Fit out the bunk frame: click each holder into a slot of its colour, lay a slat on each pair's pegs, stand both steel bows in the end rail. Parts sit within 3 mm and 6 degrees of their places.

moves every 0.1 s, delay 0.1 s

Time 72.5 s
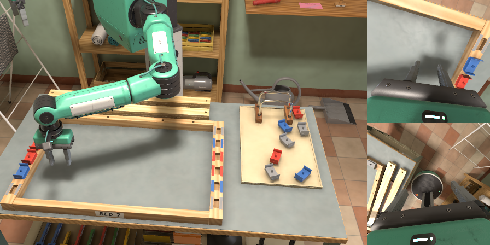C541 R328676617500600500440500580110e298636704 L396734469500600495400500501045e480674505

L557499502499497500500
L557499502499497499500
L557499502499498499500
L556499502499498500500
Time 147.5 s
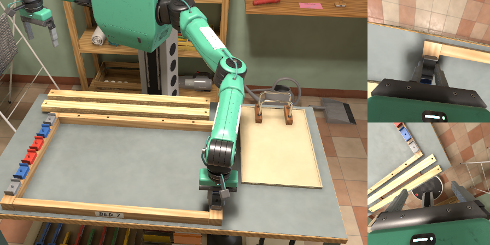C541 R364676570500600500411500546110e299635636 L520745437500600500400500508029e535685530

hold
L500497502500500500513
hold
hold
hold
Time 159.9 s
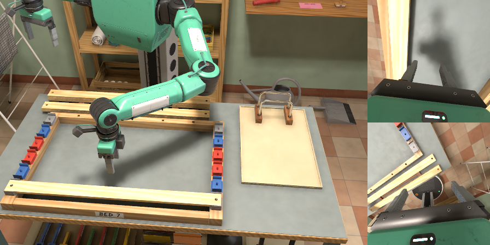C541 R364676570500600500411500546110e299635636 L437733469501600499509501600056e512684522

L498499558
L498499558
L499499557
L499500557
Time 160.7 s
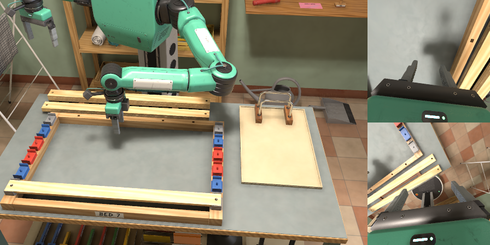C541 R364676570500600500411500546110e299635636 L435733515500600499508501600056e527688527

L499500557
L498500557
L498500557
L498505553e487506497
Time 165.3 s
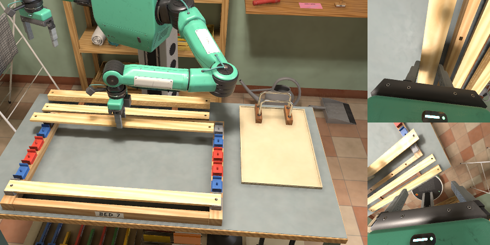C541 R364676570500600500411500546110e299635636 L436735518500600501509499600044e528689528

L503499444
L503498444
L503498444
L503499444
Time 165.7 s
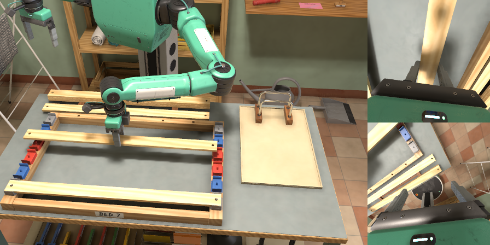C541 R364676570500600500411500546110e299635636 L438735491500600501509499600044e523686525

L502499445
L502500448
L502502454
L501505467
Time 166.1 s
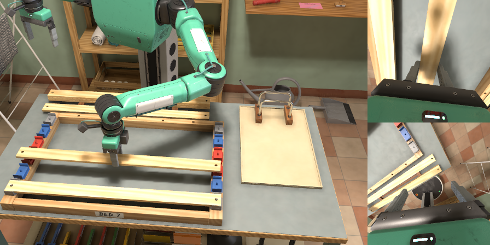C541 R364676570500600500411500546110e299635636 L439735468500600502509498600044e513685523

L500506481
L500504492
hold
hold
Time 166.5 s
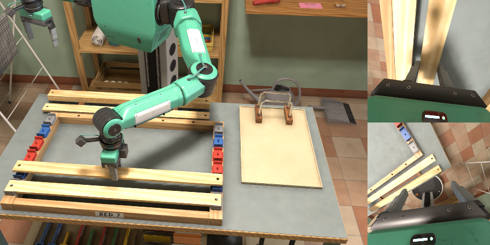C541 R364676570500600500411500546110e299635636 L440738461501600501508499600044e510685522

hold
hold
hold
L500498502
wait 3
L499499501
L499501502
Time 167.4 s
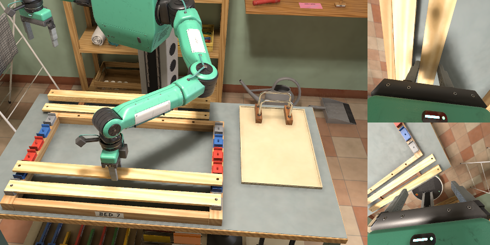C541 R364676570500600500411500546110e299635636 L440738461501600501509499600044e510685522

L499503502
L500503501
L500503501
L500503501
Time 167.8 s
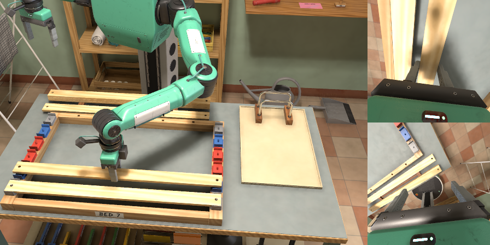C541 R364676570500600500411500546110e299635636 L439739461501600501509499600044e510686522

L500503502
L500503502
L501503502
L501503501
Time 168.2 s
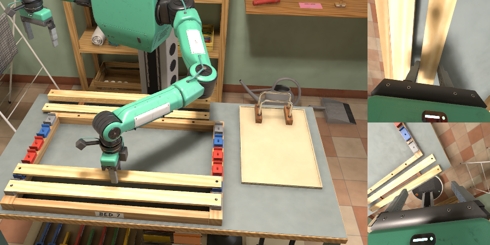C541 R364676570500600500411500546110e299635636 L439741461501600501508499600044e510687522

L500502501
hold
hold
hold
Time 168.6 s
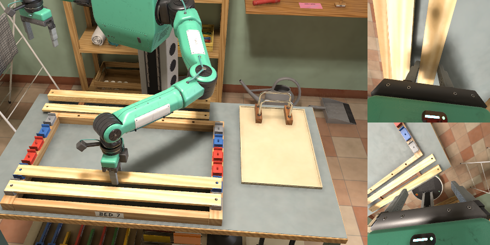C541 R364676570500600500411500546110e299635636 L439743461501600500508499600044e510687522

L500499501500500500512
hold
hold
hold
L501492502
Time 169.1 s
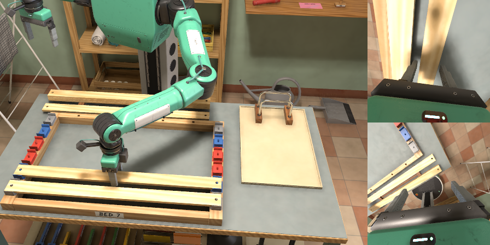C541 R364676570500600500411500546110e299635636 L439743461501600501508499600056e510688522

L501480503
L500474514
L498478534
L497486550
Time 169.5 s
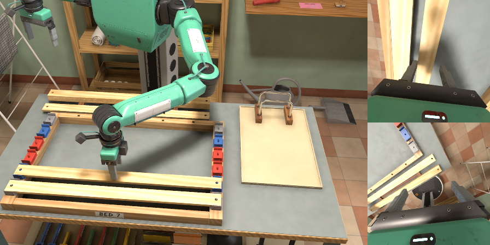C541 R364676570500600500411500546110e299635636 L439735465501600500508500600056e511685522

L498493557
L498498560
L497500560
L497500560
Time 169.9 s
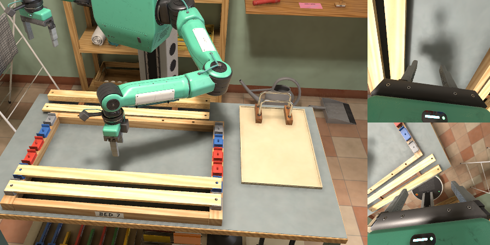C541 R364676570500600500411500546110e299636636 L438733491500600500508500600056e524686526

L497499560
L497500560
L496500561
L497500561
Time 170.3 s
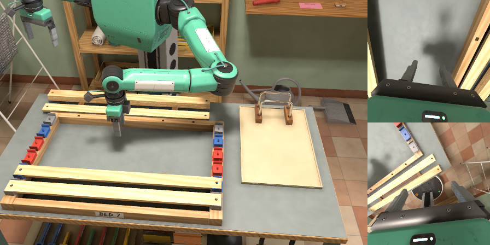C541 R364676570500600500411500546110e299636636 L437733512500600500508500600056e528688527

L497499560e497501499
L497500559e493502498
L497500560
L497505557
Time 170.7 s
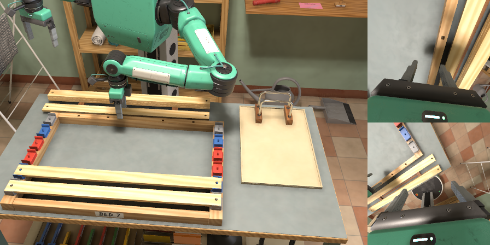C541 R364676570500600500411500546110e299636636 L435733537500600500508500600056e527689527

L497512551
L498517537
L499518521
L500514508500500500500
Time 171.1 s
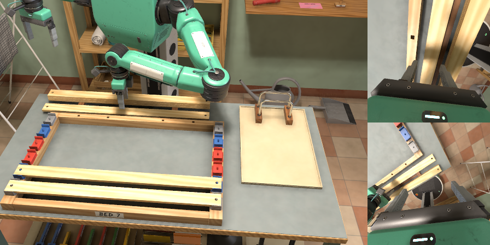C541 R364676571500600500411500546110e299636636 L434738555500600500508500600056e522694526

L500507503
L500501501
hold
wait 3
L501499500
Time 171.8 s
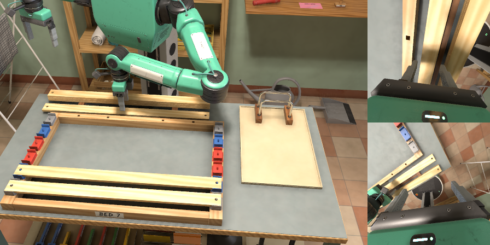C541 R364676570500600500411500546110e299636636 L434741556501600500508500600056e521696527

hold
hold
hold
L500510501
L500519501
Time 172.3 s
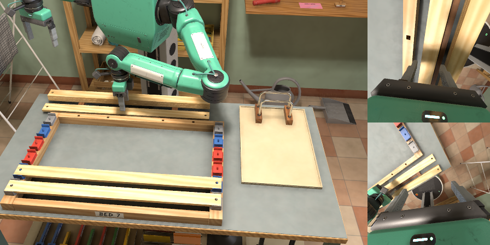C541 R364676570500600500411500546110e299636636 L434741555501600500508500600056e522696527

L500521501
L500517501
L500510501
hold
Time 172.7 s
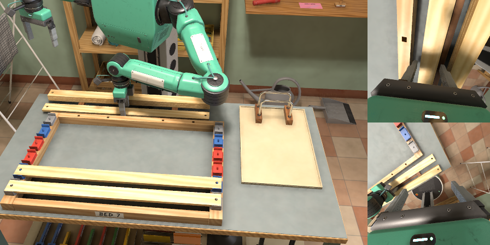C541 R364676570500600500411500546110e299636636 L434750556501600500509500600056e522700528

hold
L501499501500500500460
L501499501500500500460
L500499501500500500460
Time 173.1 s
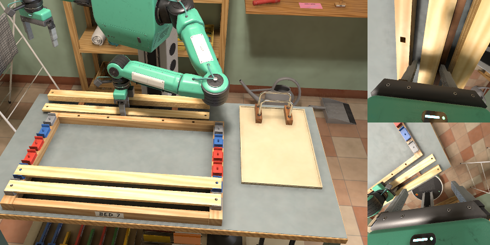C541 R364676570500600500411500546110e299636636 L434750556501600500509500600045e523700529

L500499501500500500490
L500499501500500500490
L500499501500500500490
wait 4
L501487500
L501475497
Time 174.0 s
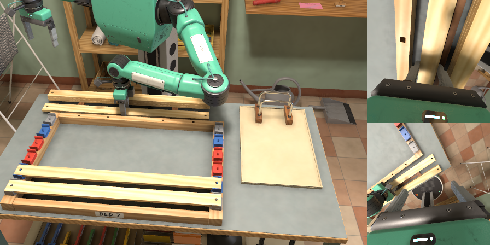C541 R364676570500600500411500546110e299636636 L434750556501600500509500600044e522700528

L501465485
L502464472
L504474459
L505487451
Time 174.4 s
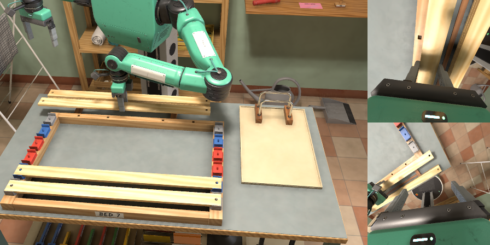C541 R364676571500600500411500546110e299636636 L435736547501600500509500600044e524693527

L505496446
L505498445e507490501
L505499445
L505498446
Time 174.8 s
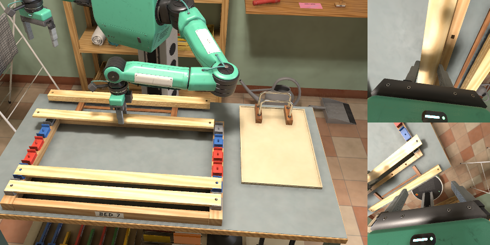C541 R364676570500600500411500546110e299635636 L437735521501600501509499600044e529688528

L504499446
L504499446
L504499446
L504499447
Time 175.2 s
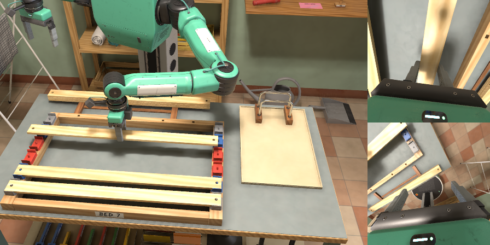C541 R364676570500600500411500546110e299635636 L439735501501600501509499600044e528687527

L504500450
L503502456
L502505469
L501506482
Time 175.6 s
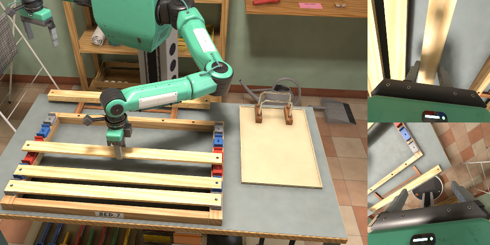C541 R364676570500600500411500546110e299635636 L441736481501600501509499600044e523686526

L501504493
hold
hold
hold
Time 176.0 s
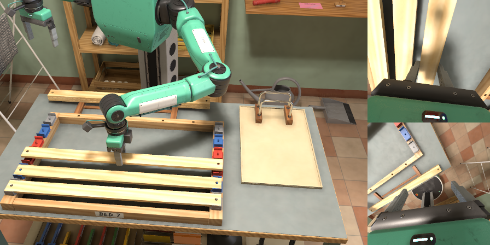C541 R364676570500600500411500546110e299635636 L441738478501600500508500600044e521687525

hold
hold
L499498502
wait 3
L500499501
L500501501
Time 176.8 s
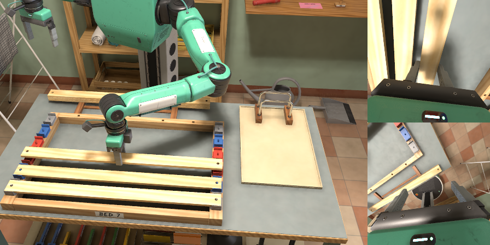C541 R364676570500600500411500546110e299635636 L441738478501600500508500600044e521687525

L500503502
L500503502
L500503501
L500503501
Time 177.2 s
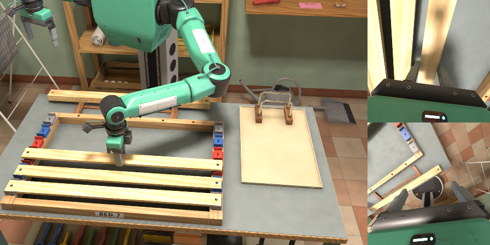C541 R364676570500600500411500546110e299635636 L441740478501600500508500600044e521688525

L500503501
L500503501
L500503501
L499503502
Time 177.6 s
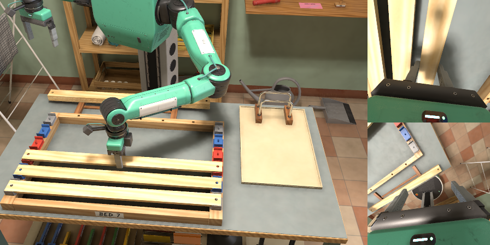C541 R364676570500600500411500546110e299635636 L441742478501600500508500600044e521688525

hold
L500500501
hold
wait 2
L500499502500500500512
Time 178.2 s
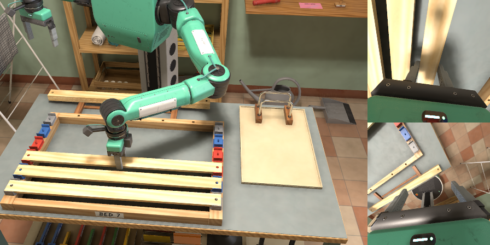C541 R364676570500600500411500546110e299635636 L441743478501600500508500600044e521689525

hold
hold
hold
L500494501
L500483501
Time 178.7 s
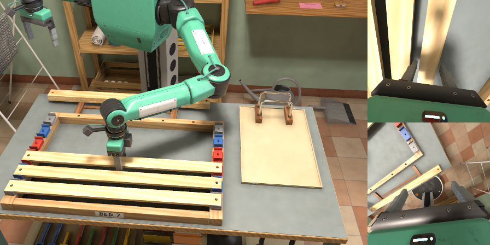C541 R364676570500600500411500546110e299635636 L441743478501600500508500600056e521689525

L500476511
L499476528
L499483542
L498491550
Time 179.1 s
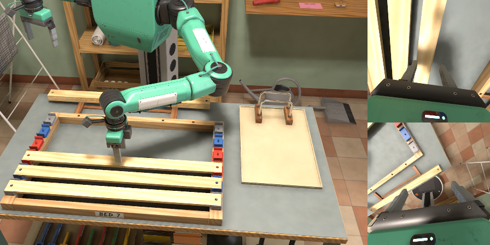C541 R364676570500600500411500546110e299635636 L441735483501600500508500600056e523686526

L498498554
L497500555
L497500554
L497499555
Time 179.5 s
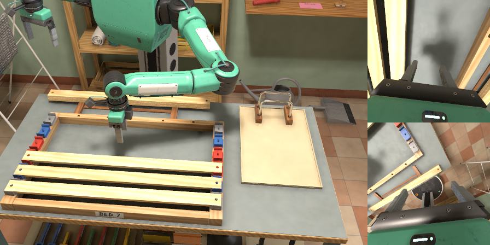C541 R364676570500600500411500546110e299635636 L440733504501600500508500600056e529687528

L498499555e502501501
L498499555
L497500554
L497500555
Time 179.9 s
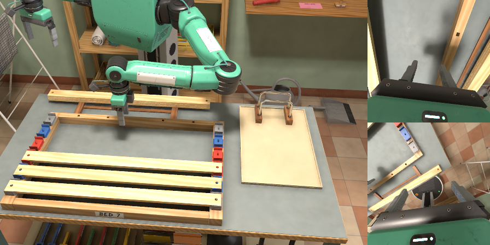C541 R364676570500600500411500546110e299635636 L438733526501600499508500600056e531688528

L497499554
L497499555
L498500554
L498500554
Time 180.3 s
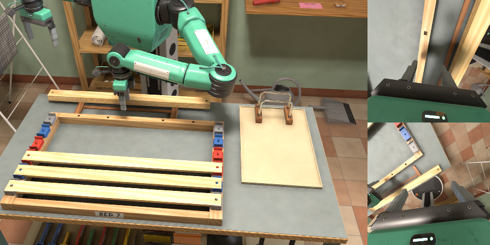C541 R364676570500600500411500546110e299635636 L437733549501600500508500600056e526690527

L498504551e474508494
L498510545
L498514532
L499515518
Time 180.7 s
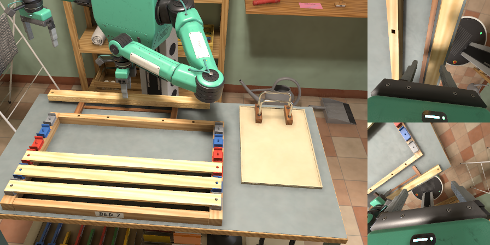C541 R364676571500600500411500546110e299636636 L436735570501600500508500600056e515694525

L501512507
hold
L500500501
hold
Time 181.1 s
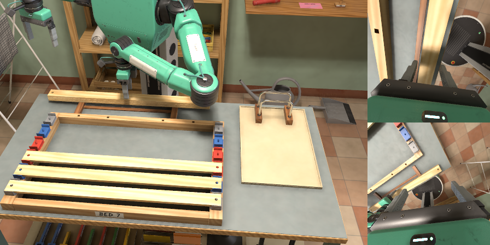C541 R364676570500600500411500546110e299636636 L436740574501600500508500600056e513698526

hold
L500506501
L500512501
L501514501
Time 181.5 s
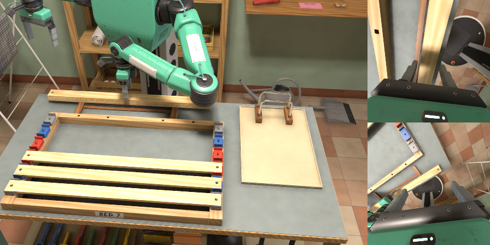C541 R364676571500600500411500546110e299636636 L435742574501600500508500600056e513700526

L501511500
hold
hold
L500500501
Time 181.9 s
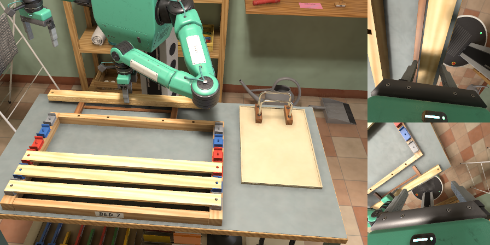C541 R364676570500600500411500546110e299636636 L436745574501600500508500600056e514701527

L500500501500500500460
L500499501500500500460
L501499501500500500460
L501499501500500500490
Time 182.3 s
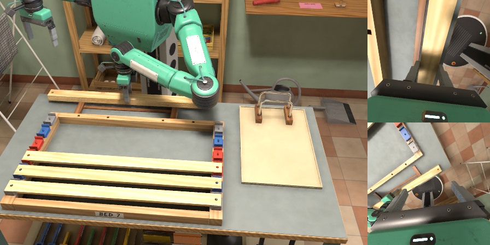C541 R364676570500600500411500546110e299636636 L436746574501600500508500600045e514701527

L500499501500500500490
L500499501500500500490
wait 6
L501499500
hold
hold
hold
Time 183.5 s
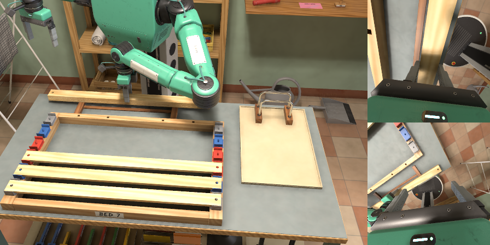C541 R364676570500600500411500546110e299636636 L436746574501600500508500600045e514701527

L501488499
L501478494
L502473478
L503476463
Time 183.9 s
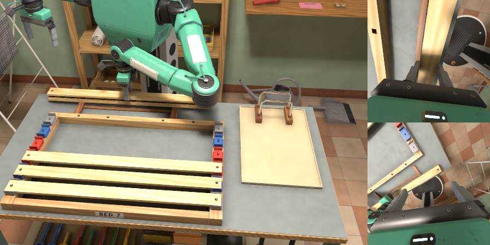C541 R364676570500600500411500546110e299636636 L436741573501600500508500600045e514699526

L504484453
L505493449
L505498447
L504499446
